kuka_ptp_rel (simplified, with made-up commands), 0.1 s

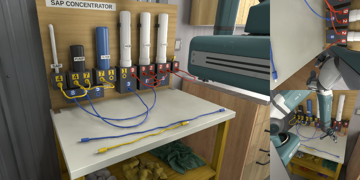R joints 37 48 127 -35 -66, 427 -306 155, -6 -64 -76, 95 20 -24, 8, tips 18 30 106, 18 63 108, 7 44 74. Torso joints 877. Camera -136 478 404, 82 -48 -32, -51 -86 1

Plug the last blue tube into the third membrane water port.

PTP_REL {A1 1.66, A2 2.43, A3 -0.58, A4 -3.06, A5 2.31}
GRIP(8.1)
